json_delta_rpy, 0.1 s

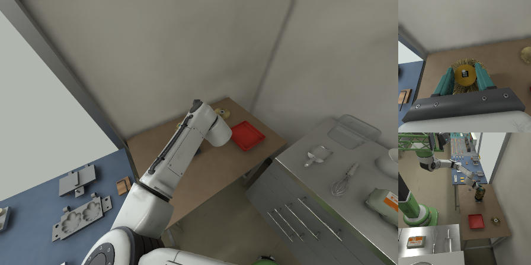R 889 -10 215, 82 6 -57, 7 -100 0, 49. Base. Head -31 50. Camera 508 155 649, 55 -33 -77, -52 -86 0

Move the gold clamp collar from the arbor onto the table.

{"arm": {"position": {"x": -0.4, "y": -0.5, "z": 9.0}, "grip": 0.42}}
